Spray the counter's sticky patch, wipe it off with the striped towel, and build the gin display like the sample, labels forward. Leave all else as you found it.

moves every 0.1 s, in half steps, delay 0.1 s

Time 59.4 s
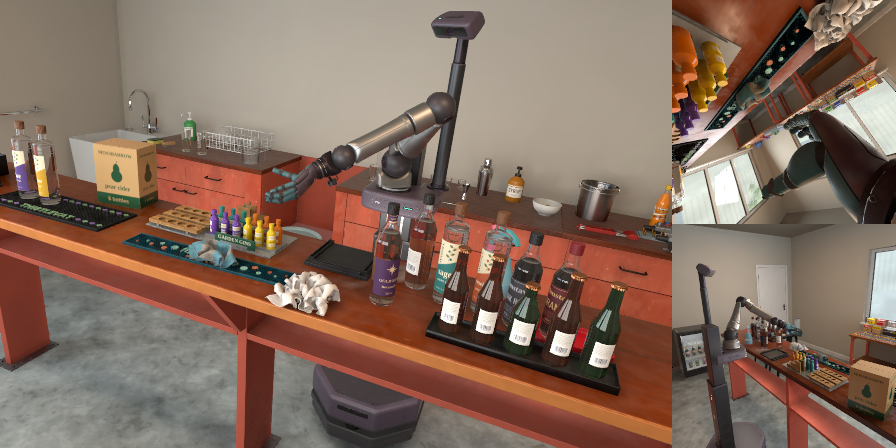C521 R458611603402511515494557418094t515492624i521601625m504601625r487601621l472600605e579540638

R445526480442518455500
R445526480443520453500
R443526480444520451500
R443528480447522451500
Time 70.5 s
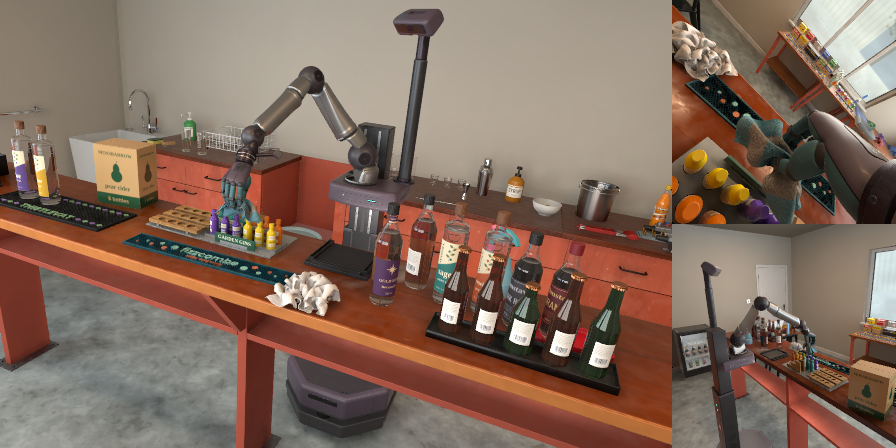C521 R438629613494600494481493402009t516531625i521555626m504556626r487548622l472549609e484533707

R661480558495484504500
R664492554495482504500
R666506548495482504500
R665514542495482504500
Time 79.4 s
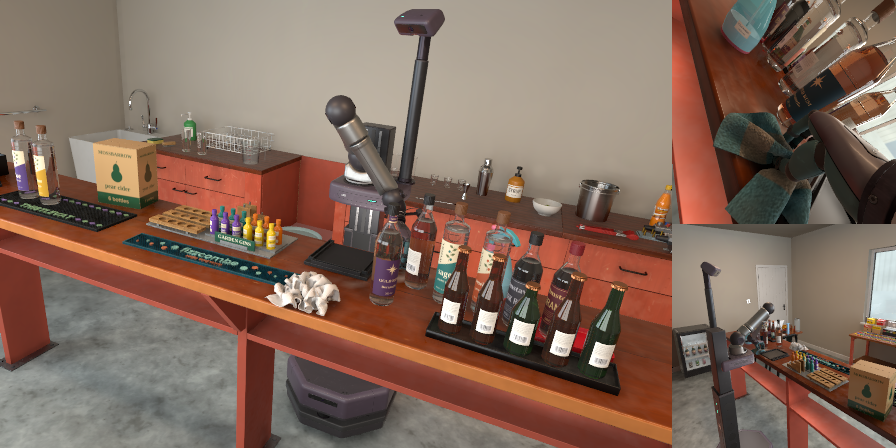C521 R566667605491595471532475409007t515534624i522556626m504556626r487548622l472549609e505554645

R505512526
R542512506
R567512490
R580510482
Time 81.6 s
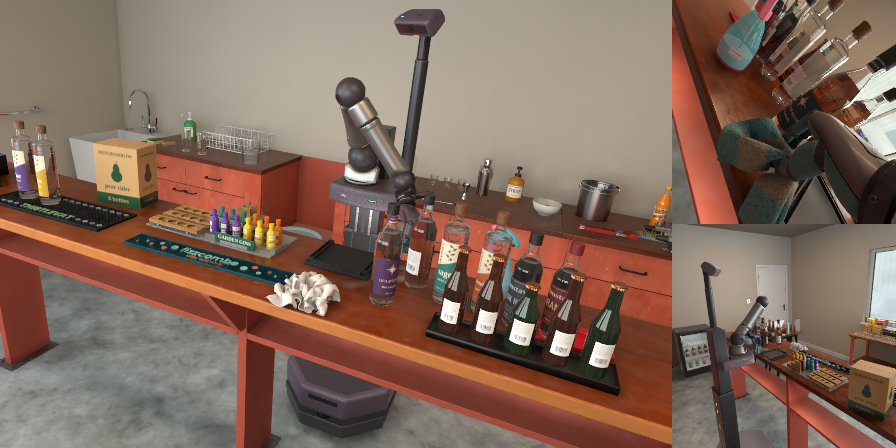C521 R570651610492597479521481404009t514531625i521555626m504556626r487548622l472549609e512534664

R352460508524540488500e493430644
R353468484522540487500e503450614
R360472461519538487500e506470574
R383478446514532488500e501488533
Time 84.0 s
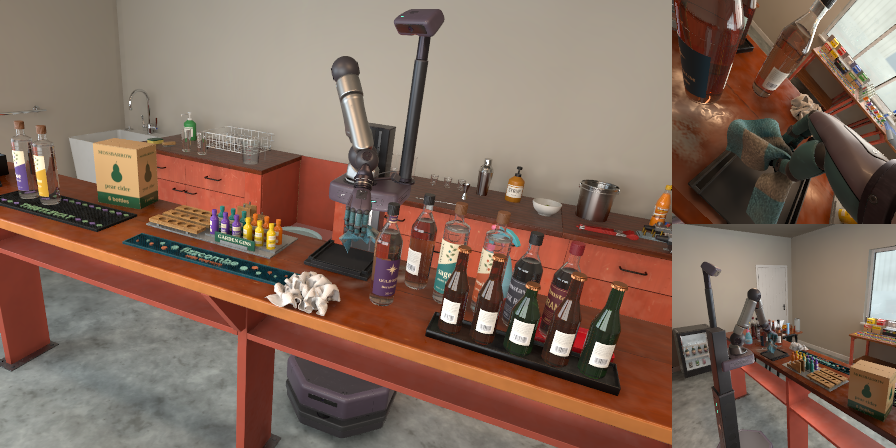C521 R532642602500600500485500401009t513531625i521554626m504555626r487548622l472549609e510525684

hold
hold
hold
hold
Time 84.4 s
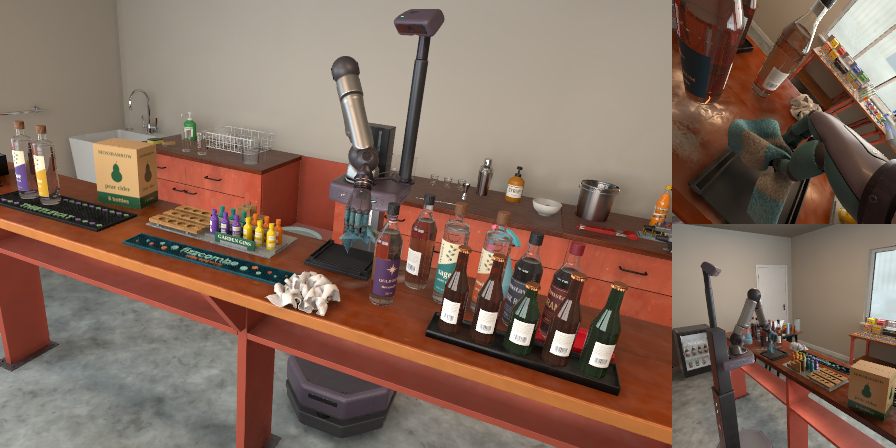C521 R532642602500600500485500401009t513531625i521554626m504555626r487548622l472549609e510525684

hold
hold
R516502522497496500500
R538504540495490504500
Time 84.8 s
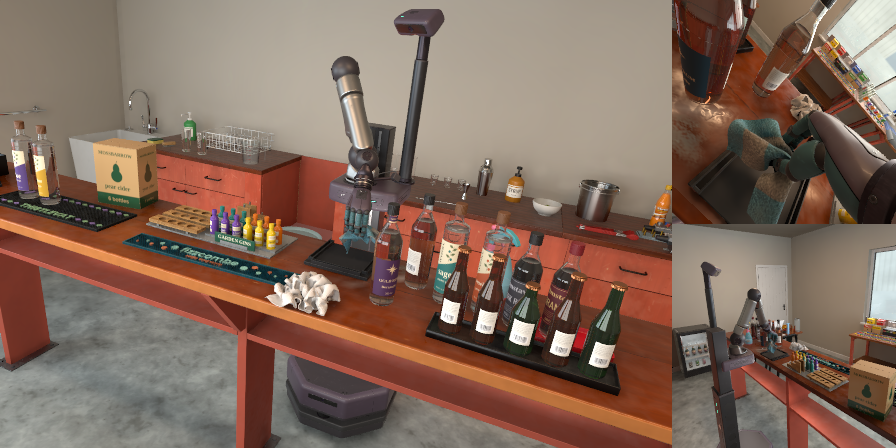C521 R532642602500600500485500401009t513531625i521554626m504555626r487548622l472549609e510525684

R575506560490480507500
R605510567485472511500
R627516556482466511500e499514457
R639522537479462512500e492534417
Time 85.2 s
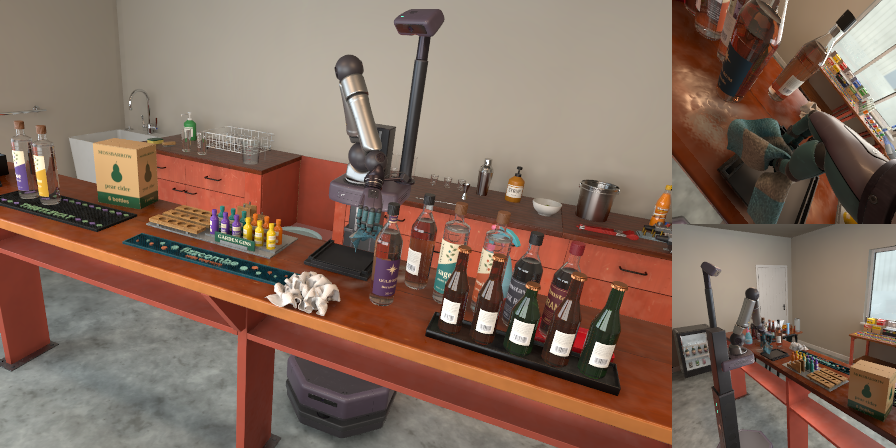C521 R547644611495600492499492400009t514531625i521554626m504555626r487548622l472549609e513524684

R643530511479460512500e496556378
R643538491477460511500e511574354
R634550470478464509500e525590345
R615558458482470507500e534598356
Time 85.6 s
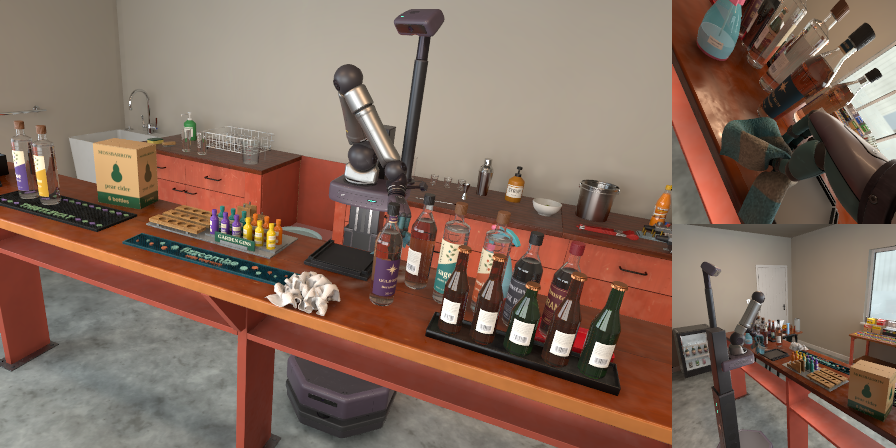C521 R570650610491597479522481404009t515531625i521554626m504555626r487548622l472549609e513535662

R581560458486478505500e531588386
R547552470492486501500e521570421
R519534484e510544455
Rt500505499e503522480
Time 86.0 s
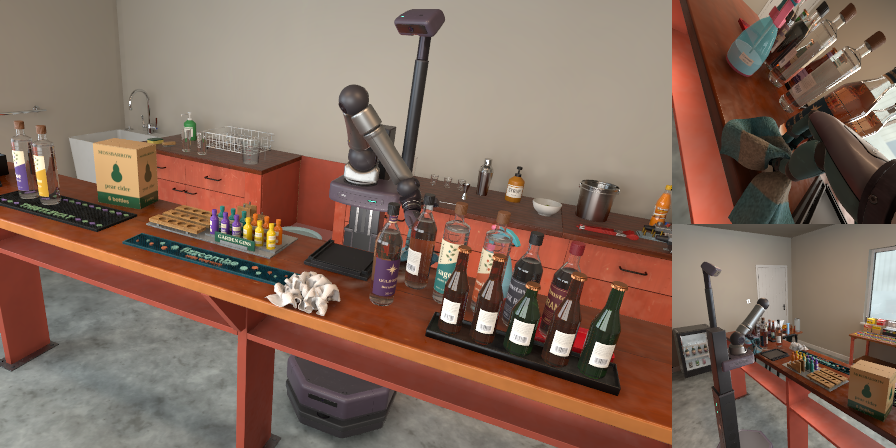C521 R581659604492596472532476408009t515531625i521555626m504555626r487548622l472549609e518547647

hold
hold
hold
hold
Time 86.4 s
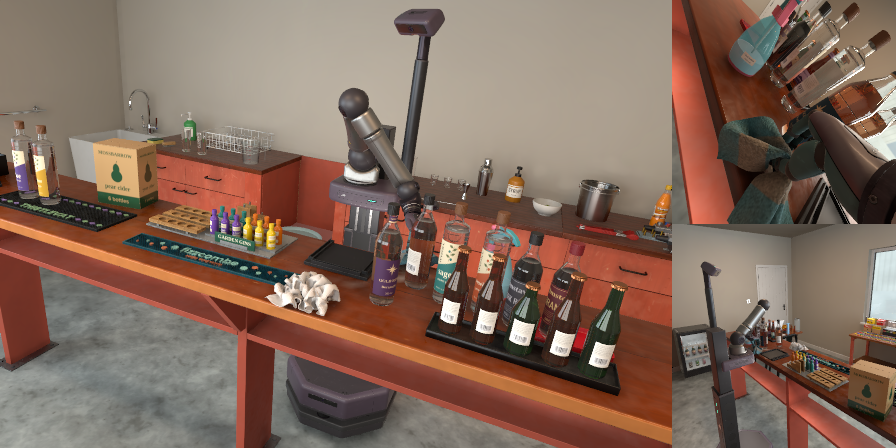C521 R581660604492596472532476408008t515531625i521555626m504555626r487548622l472549609e518548646

hold
hold
hold
R498512503
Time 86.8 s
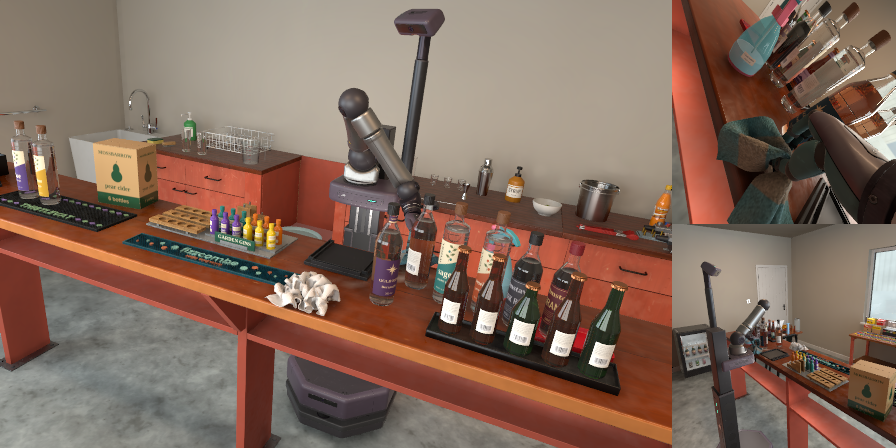C521 R581660604492596472532476408008t515531625i521555626m504555626r487548622l472549609e518548646

R498526503
R498540503
R499540502
R499528502
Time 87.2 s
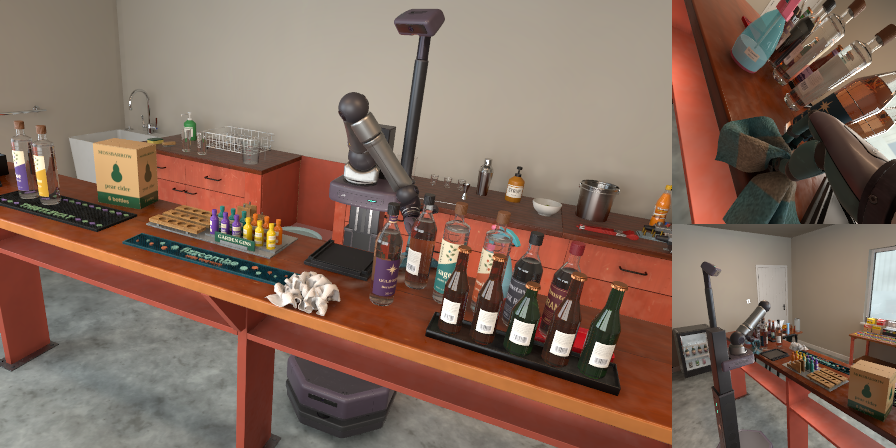C521 R581665604492596472532476408008t515532625i521555626m504555626r487548622l472549609e518552642

R498516503
Rm500497499
hold
hold
hold
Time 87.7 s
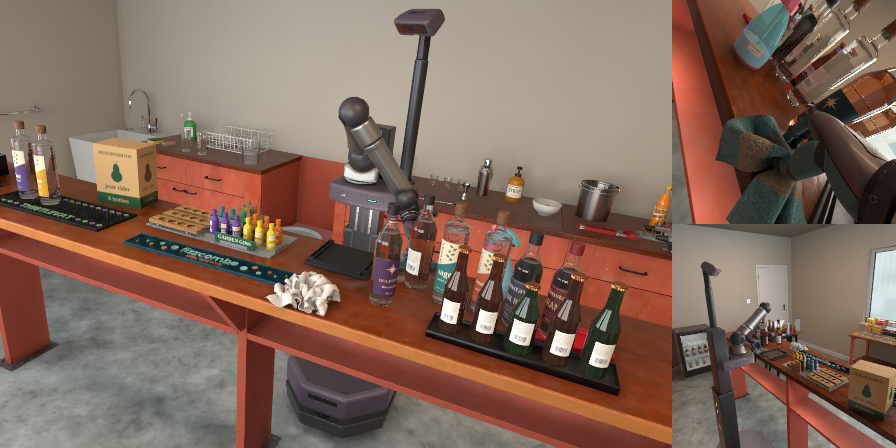C521 R581667604492596472532476408008t515532625i521555626m503555626r487548622l472549609e518554641

R481502509
R457506515
R428508524
R410508528
R422506525
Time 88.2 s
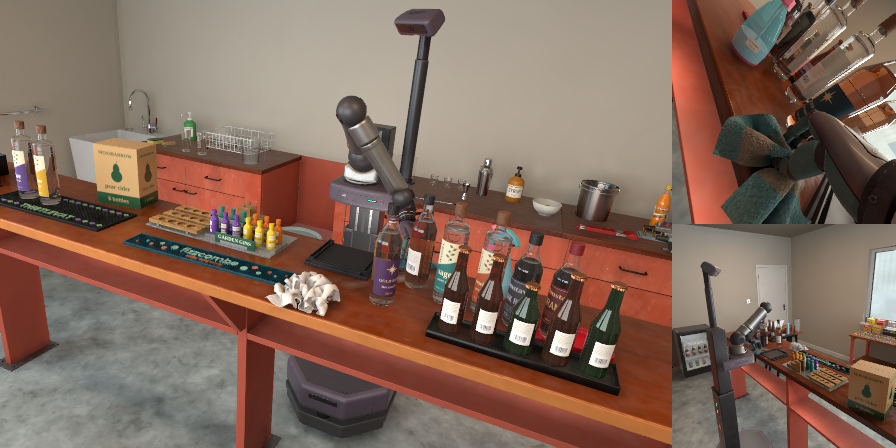C521 R574667605492596472532476408008t515533625i522556626m503555626r487548622l472549609e512553643

R453508513
R501508496
R543508479
R560506472
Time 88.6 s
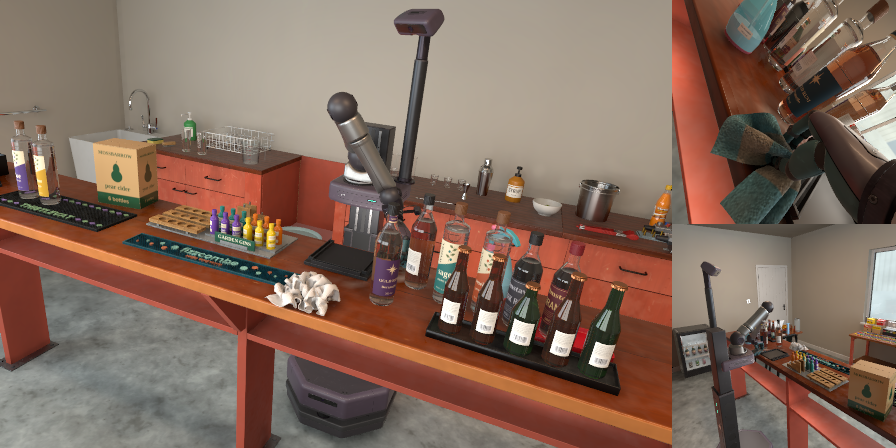C521 R568667607492596472532476408008t514532625i521555626m503555626r487548622l472549609e511552645

R561506475
R523506489
R472506507
R433506520
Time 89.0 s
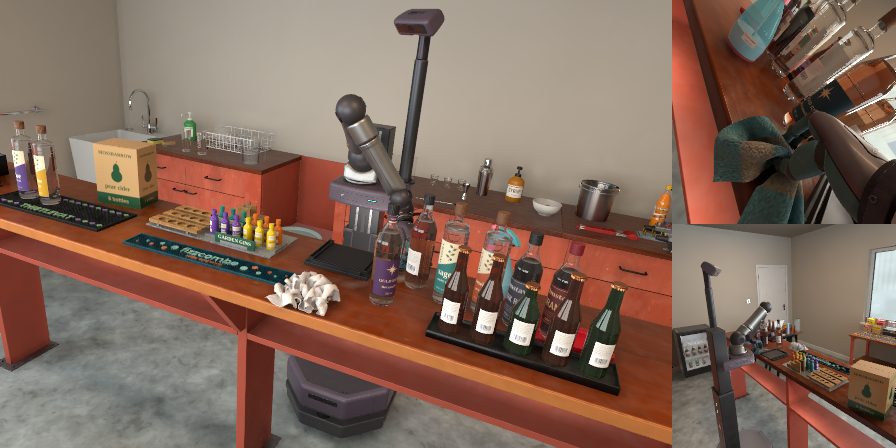C521 R575667603492596472532476408008t514533625i521555626m503555626r487548622l472549609e515552643

R413508528
R443508517500500500500
R497508498
R548508478
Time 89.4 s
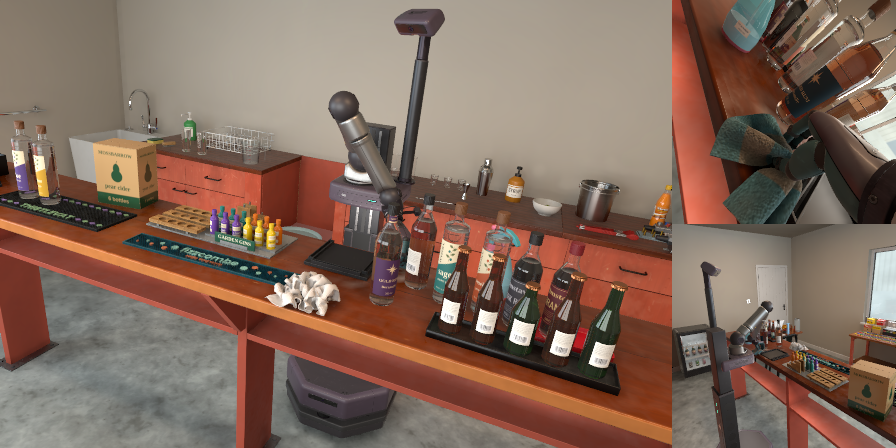C521 R565667606492596472532475409007t515533625i522556626m503555626r487548622l472549609e509551646

R578508468
R565506473
R522506491
R471506509
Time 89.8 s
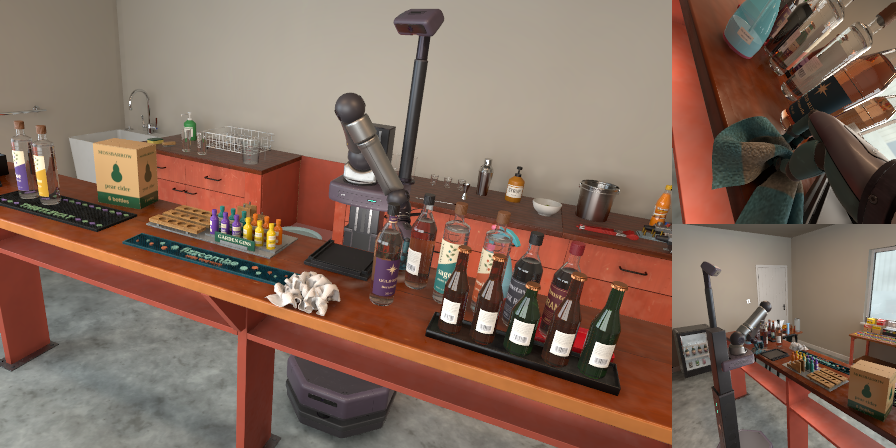C521 R575667601492596472532476408008t513533625i521556626m503555626r487548622l472549609e517552643

R432508522
R429508522
R448508516
R493508500
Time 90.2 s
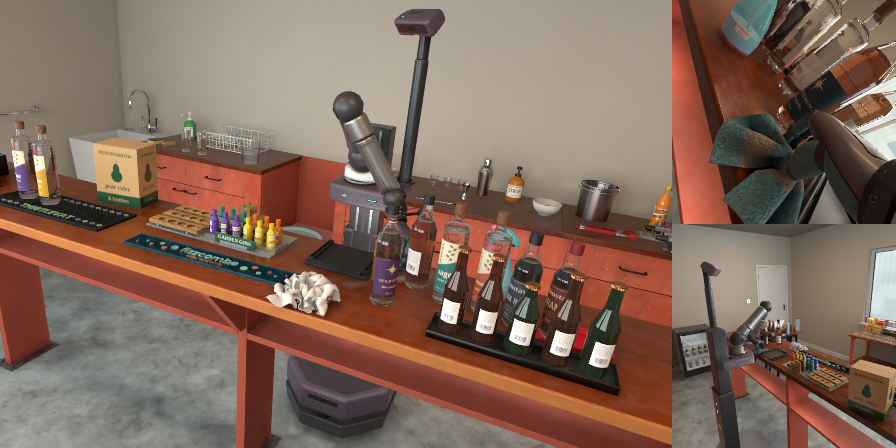C521 R567667603492596471532475409007t514533625i522556626m503556626r487548622l472549609e511550646

R537508483
R559508474
R566508474
R532506491
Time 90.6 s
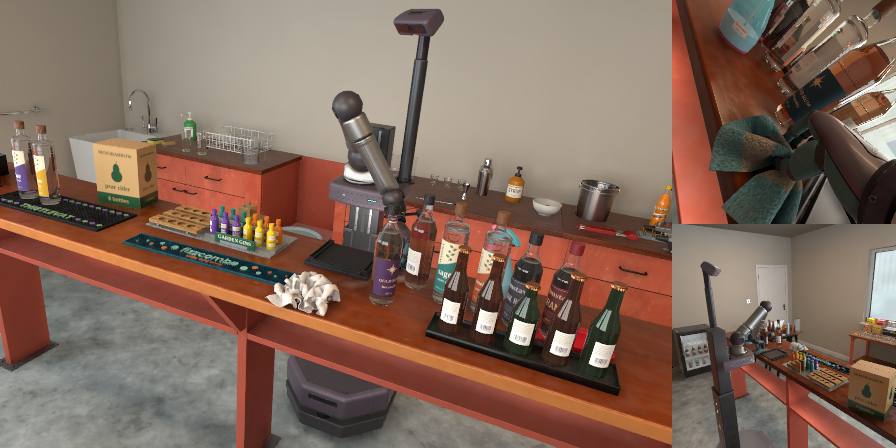C521 R571667600492596472532476408008t513533625i521556626m503555626r487548622l472549609e516551644

R482508514
R439508532
R416510543
R442510532
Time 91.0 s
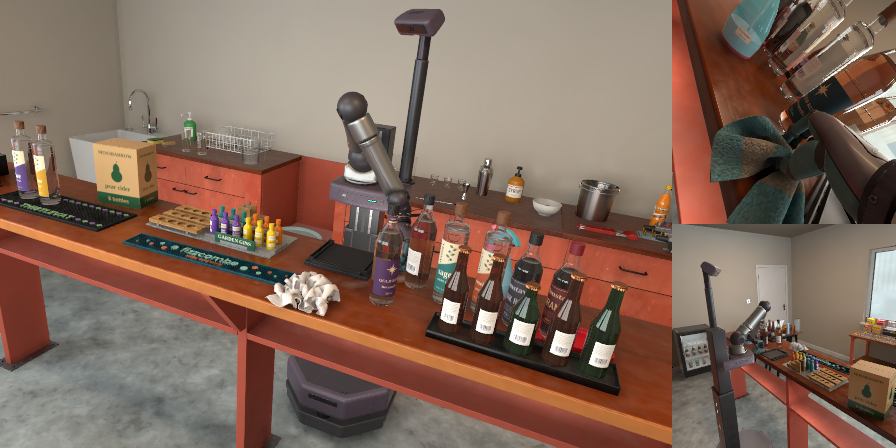C521 R570667602492596472532475409007t514534625i522556626m503556626r487548622l472549609e513550645

R496512512
R548512493
R580512482
R571512488
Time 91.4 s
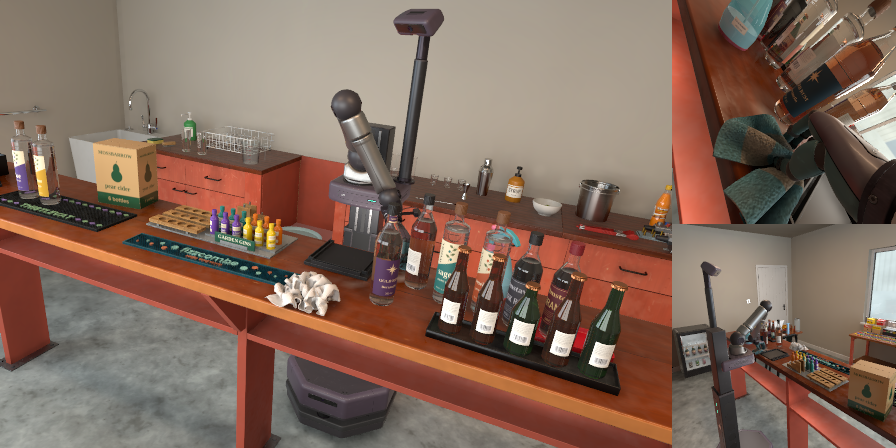C521 R568667603492595471532475408007t512533625i521556626m503556626r487548622l472549609e516550644

R533510502
R483510520
R445512534
R434512539
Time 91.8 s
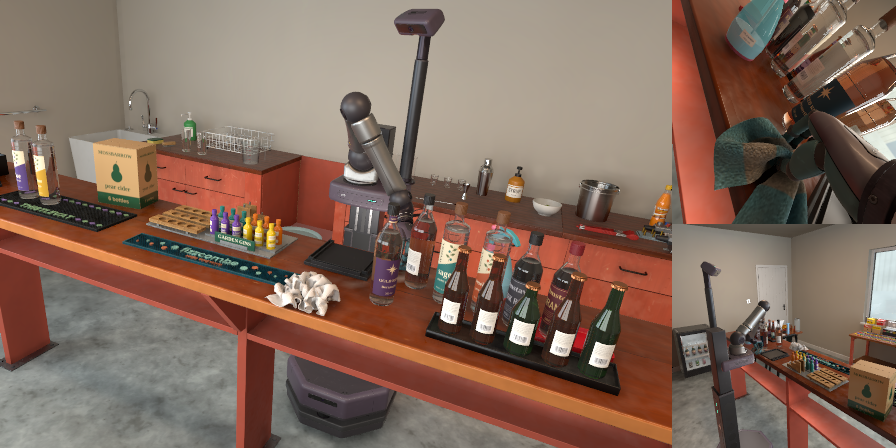C521 R574667602492595471532475409007t513534624i522556626m503556626r487548622l472549609e518550644

R446512533
R487514515
R535512496
R566512484
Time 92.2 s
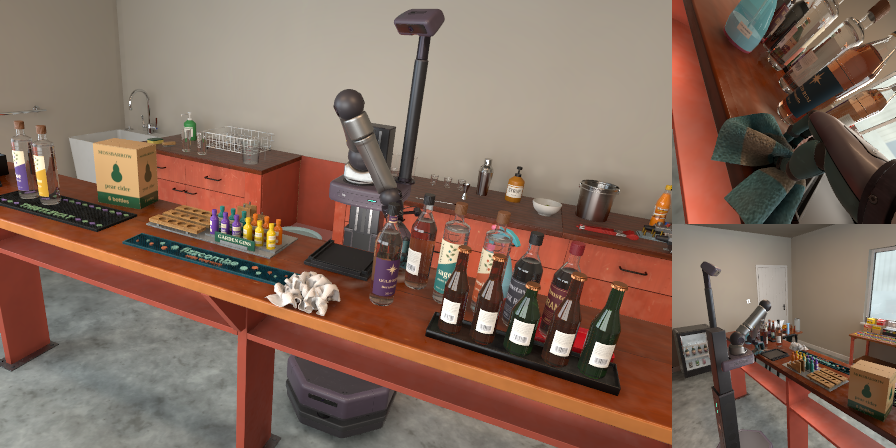C521 R567668606492595471532475409007t512534624i522556626m503556626r487548622l472549609e515549645

R584512480
R572512483
R546512492
hold
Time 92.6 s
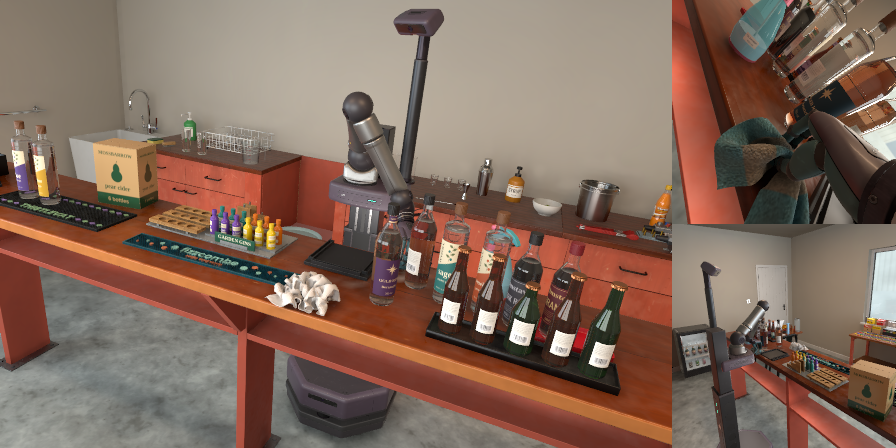C521 R578667603491595472532476408007t511534624i521556626m503556626r487548622l472549609e524550642

hold
hold
hold
hold
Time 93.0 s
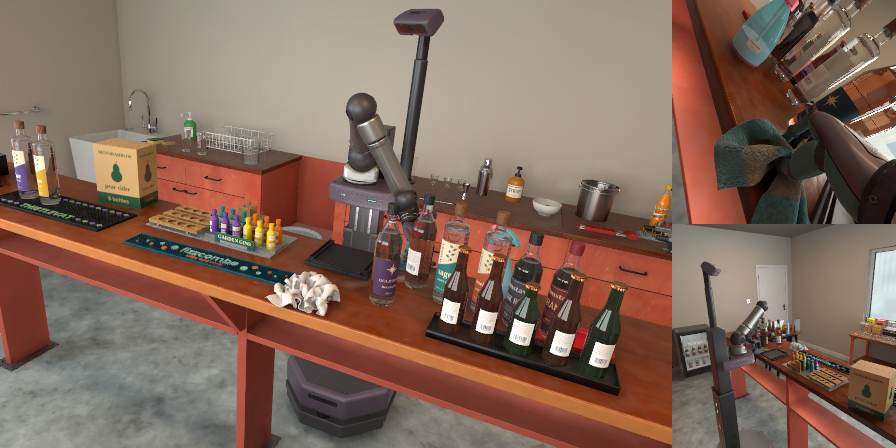C521 R580667603491595471532475408007t511534624i521556626m503556626r487548622l472549609e524551642

R502482501
R501464506
R493442512501502498500
R477430525504506498500
R445422541508514496500
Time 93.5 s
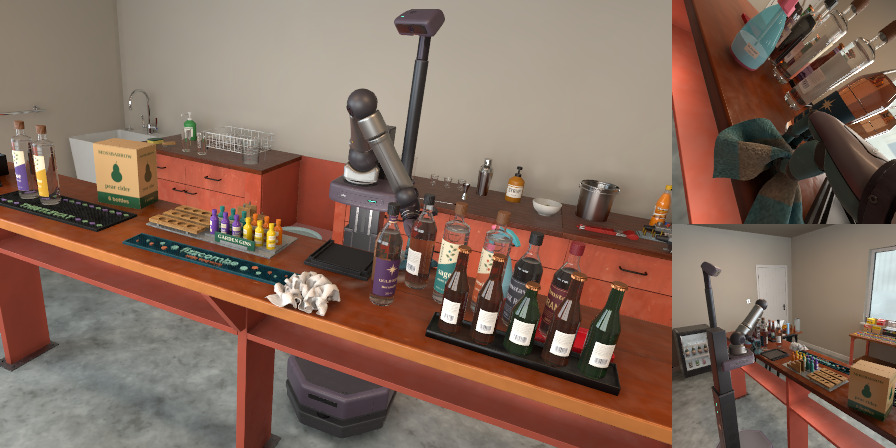C521 R580662603492596472532476408008t513532625i522555626m503555626r487548622l472549609e524543649

R412422552514522495500e471404627
R390434548518530493500e470410639
R377446536519534491500
R369458516520536490500
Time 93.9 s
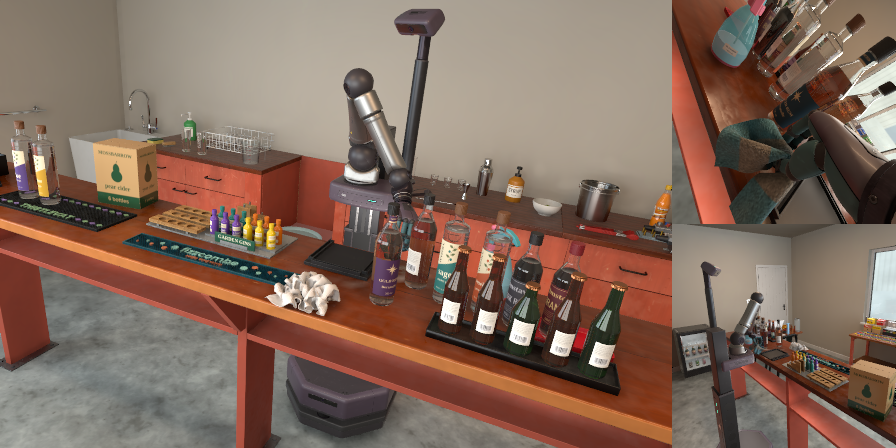C521 R566650611492598481519482403008t513532625i522555626m503555626r487548622l472549609e519528670

R362464498521538488500t502505499
R360472474522538487500
R367478452519536487500
R394482442514530488500
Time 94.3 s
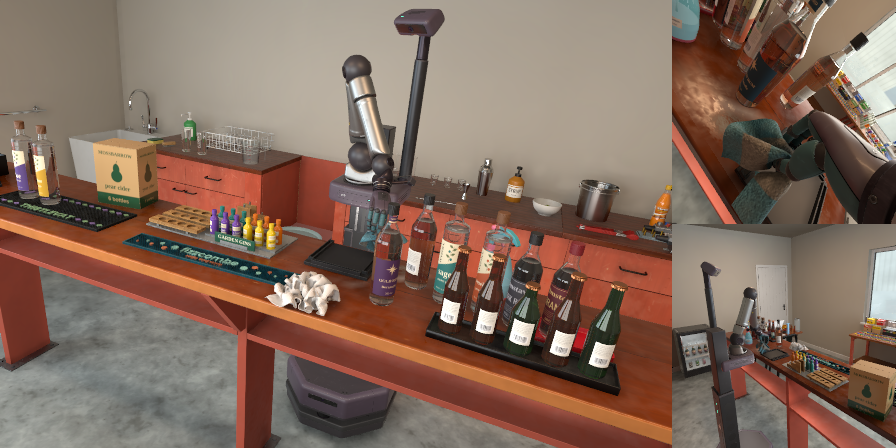C521 R544645610496600494497494400008t513531625i521554626m503555626r487548622l472549609e520522685

R424486444509520492500
R457490464504512495500
hold
hold
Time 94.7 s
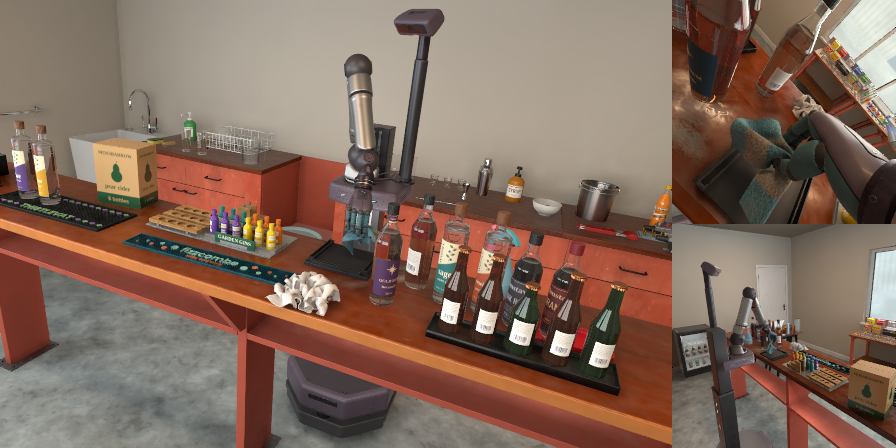C521 R532643602501600500486500401008t513531625i521554626m503555626r487548622l472549609e520522684

hold
hold
hold
hold
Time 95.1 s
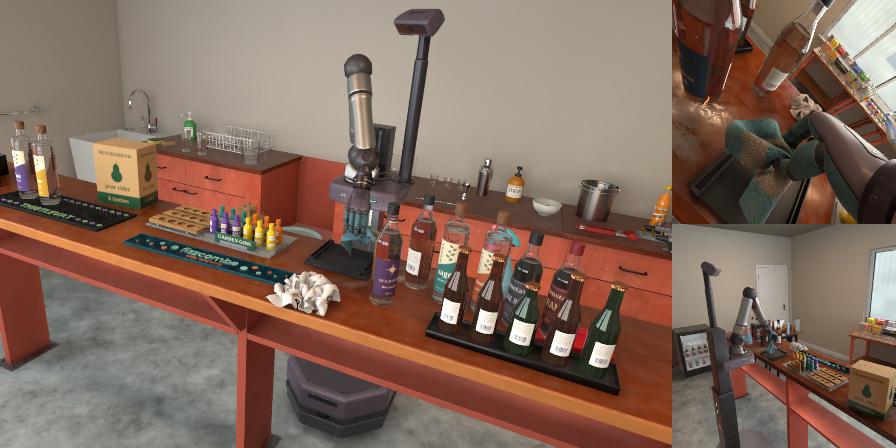C521 R531643601500600500485500401008t513531625i521554626m503555626r487548622l472549609e520522684

hold
R499500504
hold
hold
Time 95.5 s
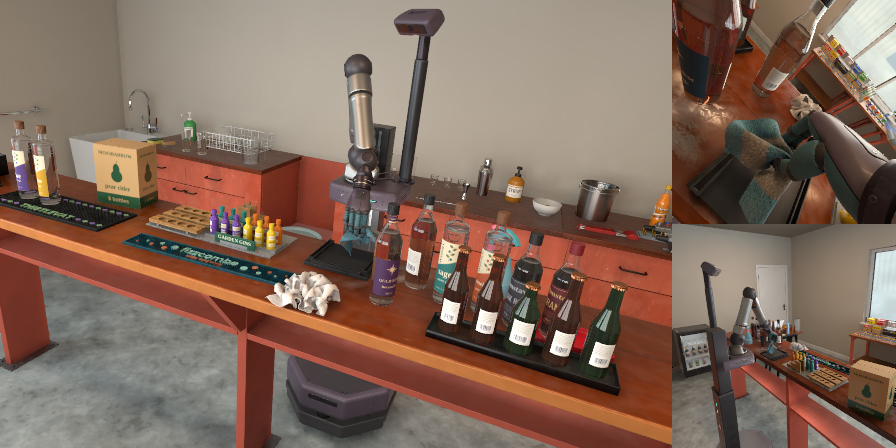C521 R531643601500600500485500401008t513531625i521554626m503555626r487548622l472549609e520522684

R499500504
hold
hold
hold
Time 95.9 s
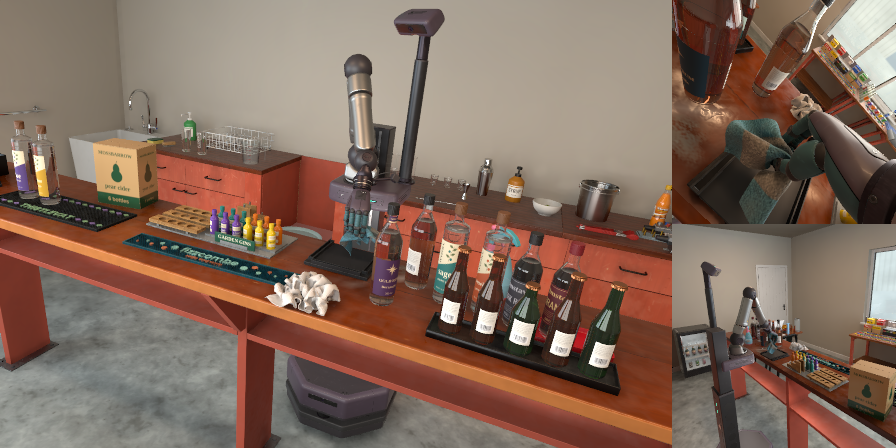C521 R531643602500600500485500401008t513531625i521554626m503555626r487548622l472549609e520522683

R477498501500504500500
R451498496498506499500
R410498491495510496500
R378498487494514495500
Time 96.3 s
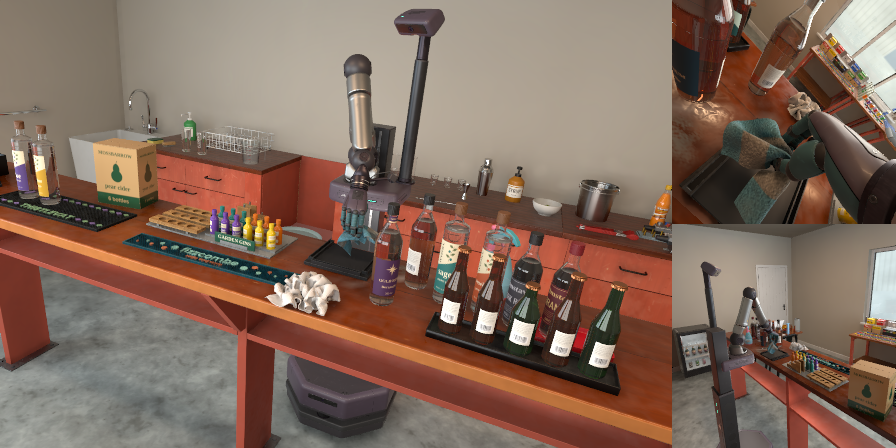C521 R525643601501600499482499402008t513531625i521554626m503555626r487548622l472549609e519522684

R353498487492516494500
R342496486492516494500
R336496484492514494500
R334496482494512495500
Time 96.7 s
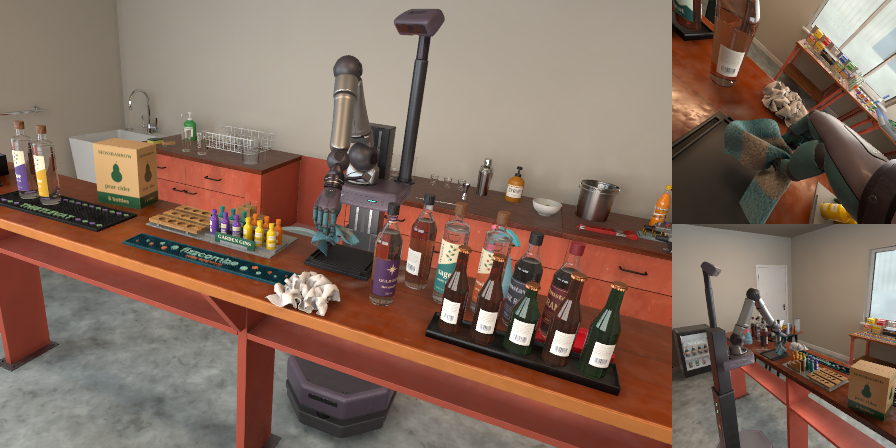C521 R501643598504600494474496404008t513531625i521554626m503555626r487548622l472549609e509525684

R334498482494510495500e454522481
R336498484494508498500e461526472
R337502482496506499500e460532463
R337506482499506502500
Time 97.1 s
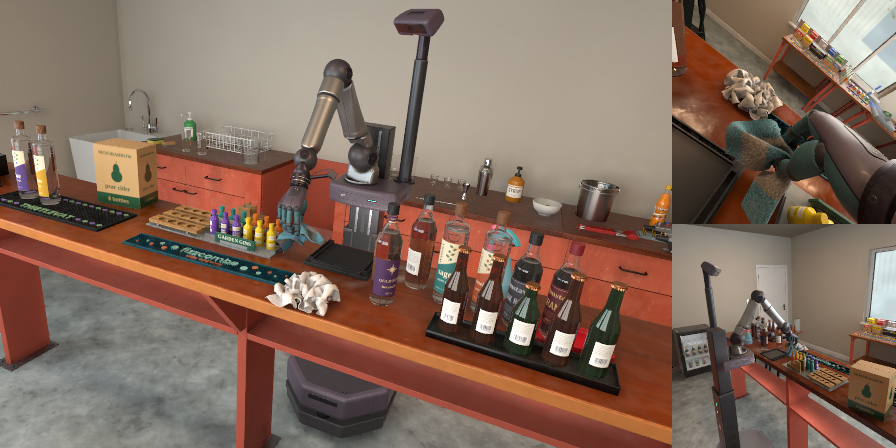C521 R474643594506599491469493405008t513531625i521554626m503555626r487548622l472549609e502529680

R338514480502504504500
R340518482502504507500
R341524480504502508500
R343528481507502510500
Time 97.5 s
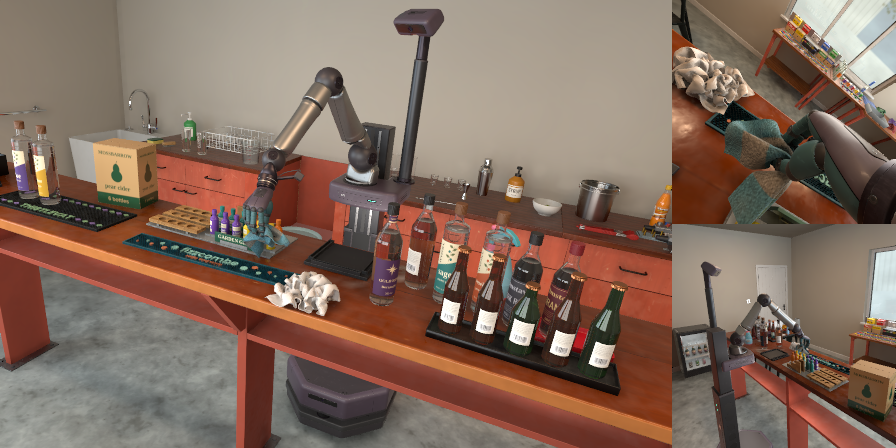C521 R447646591504600492468494406008t513531625i521554626m503555626r487548622l472549609e494537672

R350534481509504512500
R366540483509504512500
R399548488508504509500
R433558493508504503500
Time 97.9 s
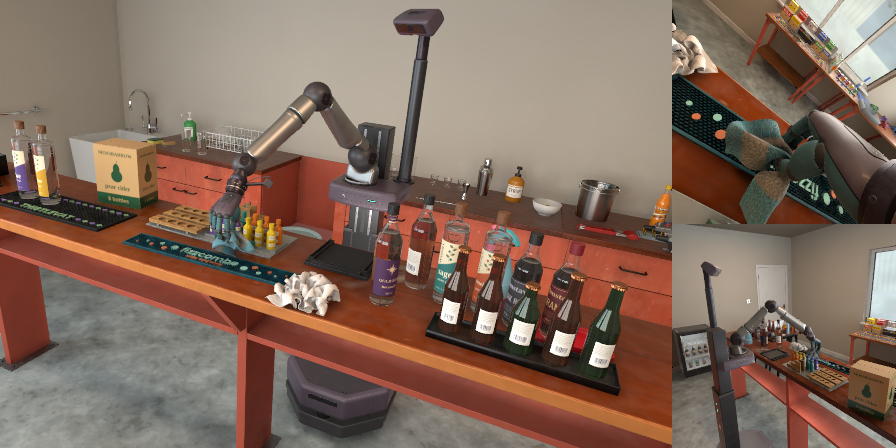C521 R424652588498600498466497406008t513531625i521554626m503555626r487548622l472549609e486550663

R467562498504504498500
R488560499504502495500
R497542500501502496500
hold
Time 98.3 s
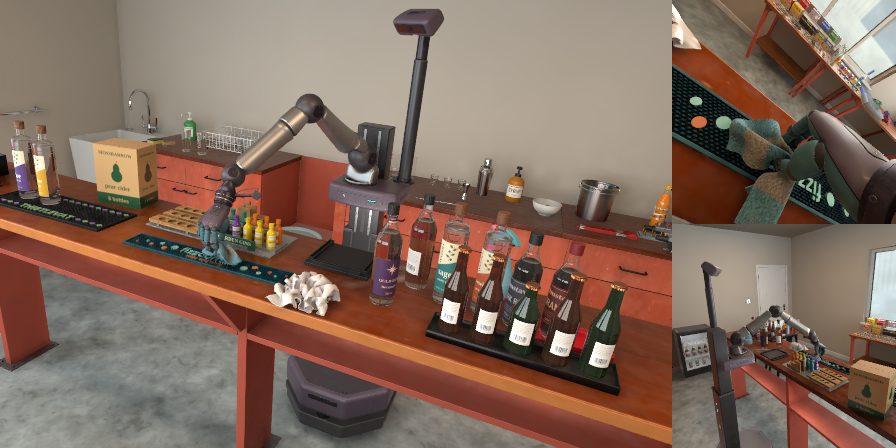C521 R420662587500600501465501406008t513531625i521554626m503555626r487548622l472549609e481558659

R502506501
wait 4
R503500502
R504500501
hold
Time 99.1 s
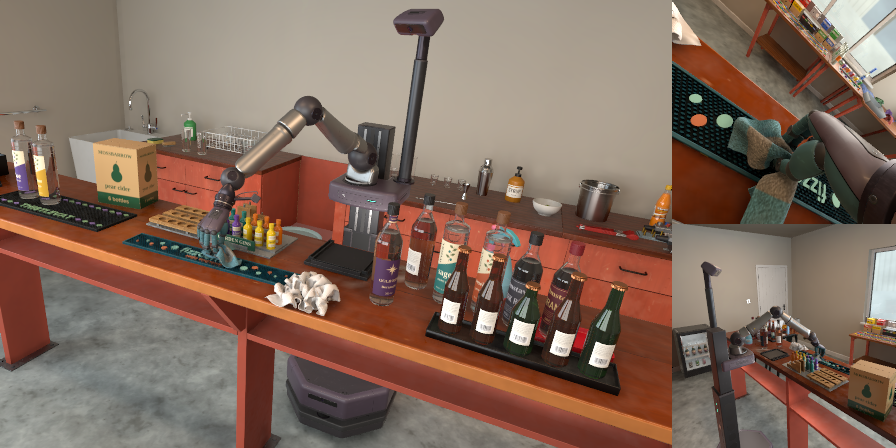C521 R420663587500600500465501406008t513531625i521554626m503555626r487548622l472549609e481558659

hold
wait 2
R500498503t502503499i499500500m501500500r500503501l499502501
R500494503t502493500i500511501m500512501r499513502l497512502
R500476503t502483500i500522501m500520500r498529501l499530501
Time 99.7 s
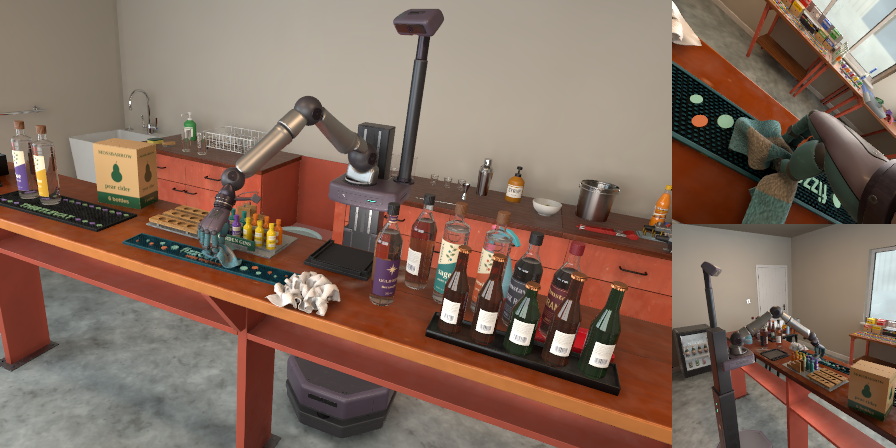C521 R420663587500600500465501406009t513531625i521555626m504555626r487549622l472551610e481558659

R500452503t501480499i500524499m500524499r499532501l501532499e524480495
R500424503500502500500i500520498m500518498r501520499e534466498
R496402509500506500500i500510499m500511499r502510498
R482392531500520500500r501504498l501504499
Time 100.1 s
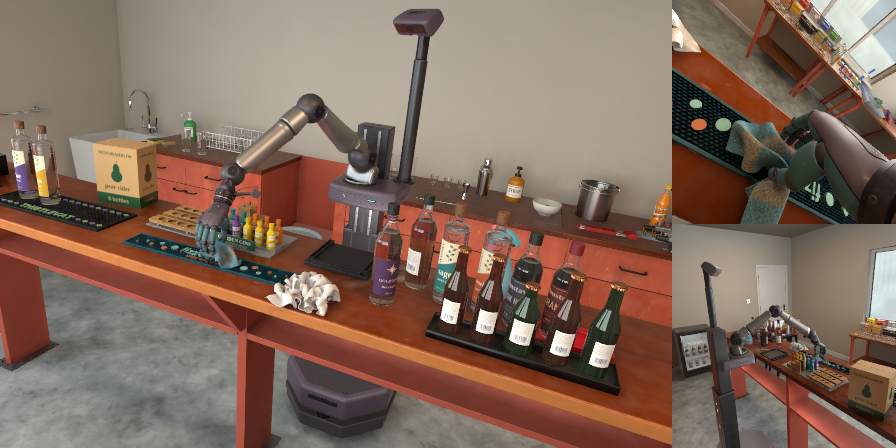C521 R420656587501600500464501407053t515512624i521581625m504580625r487580623l472583610e486553659

R465390558500536500500
R449388579500550500500
R442386592500558500500
R439384597500562500500
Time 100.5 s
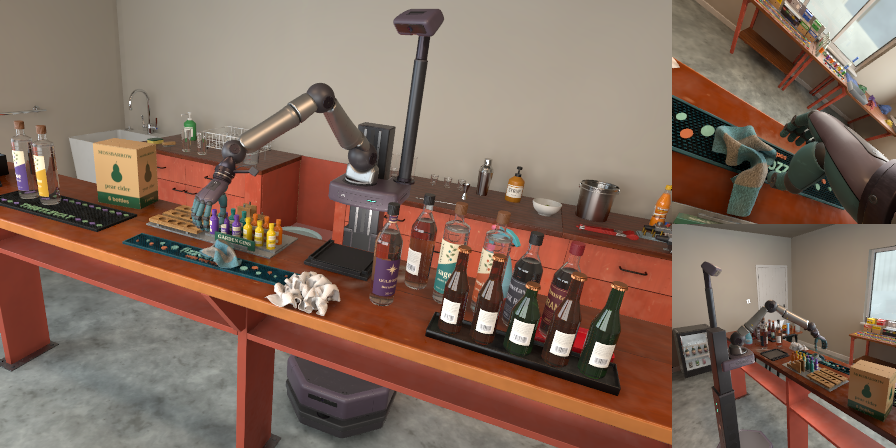C521 R414638596501600500446500416058t515510624i521583626m504583625r487583622l473586609e494544662

R438384598502564501500
R436382597502564501500
R436382597502564501500
R438382598500562500500e528496486
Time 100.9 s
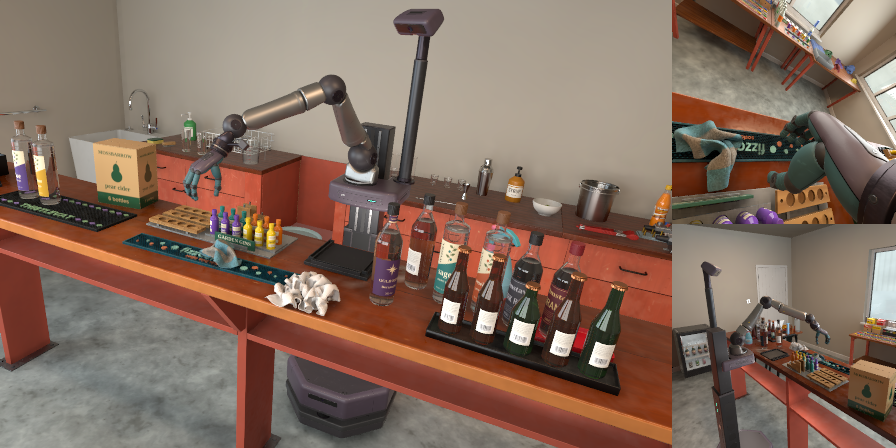C521 R403619612500600500420501440058t515510624i521583626m504583625r487583622l473586609e502539663

R437384600500562500500
R438384598500564500500
R438386598502564501500
R440388595502562501500
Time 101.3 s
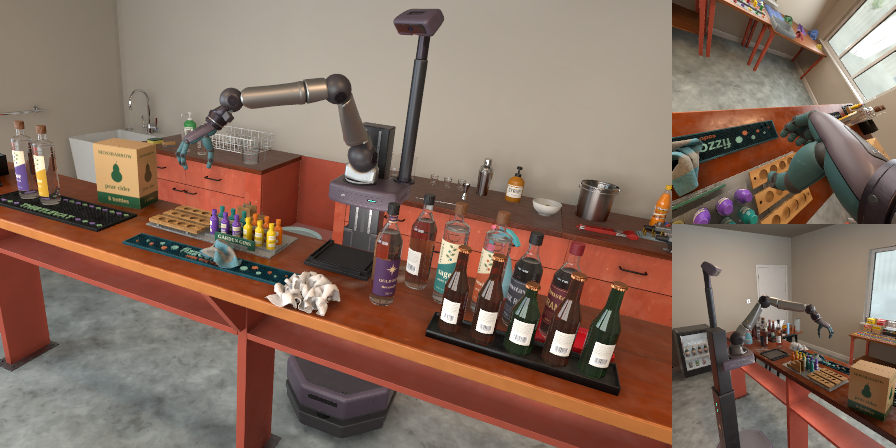C521 R393600628501600500404501472058t515510624i521583626m504583625r487583622l473586609e503540661

R444396590502556501500
R454414573500546500500
R466436557500536500500
R481462533500522500500
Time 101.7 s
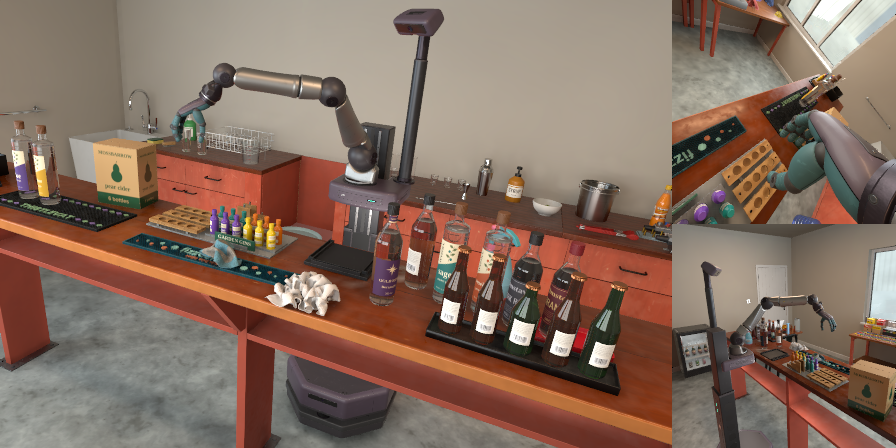C521 R384584641500600500400500503058t515510624i521583626m504583625r487583622l473586609e497543661

hold
hold
hold
hold
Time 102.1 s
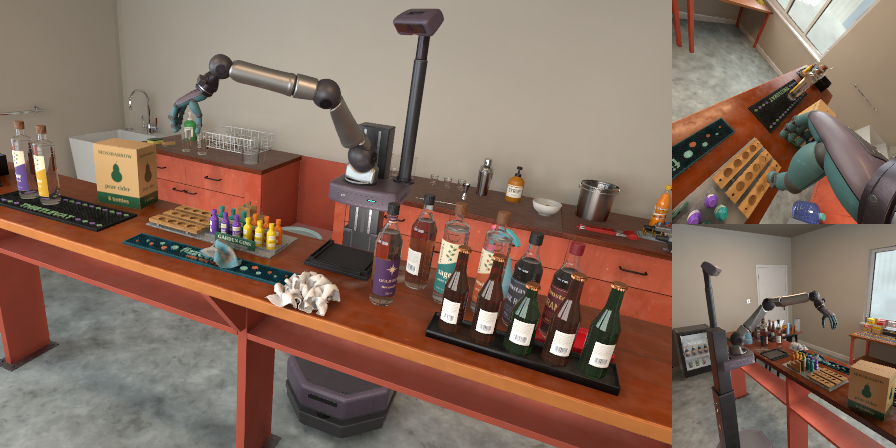C521 R382580644500600500400500510058t515510624i521583626m504583625r487583622l473586609e495544661

B500499500
B500495500
B500488500
B500481500
B499475500
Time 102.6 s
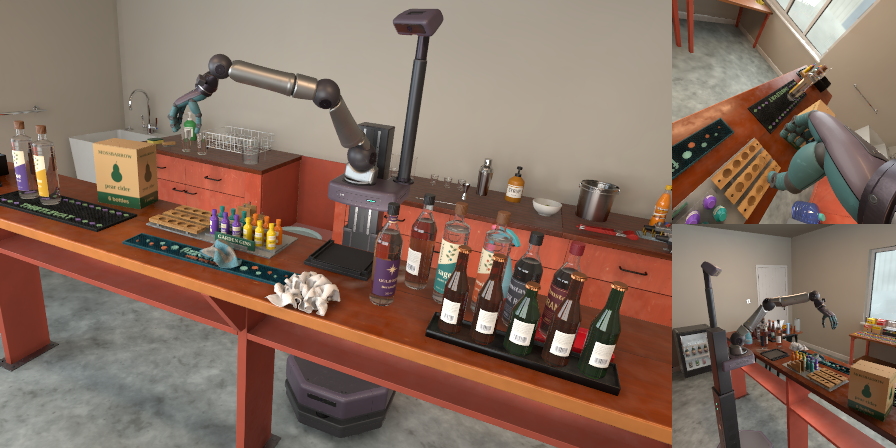C521 R380580645500600500400500509058t515510624i521583626m504583625r487583622l473586609e491544663

B499469500
B499463500
B500458500
B499453500
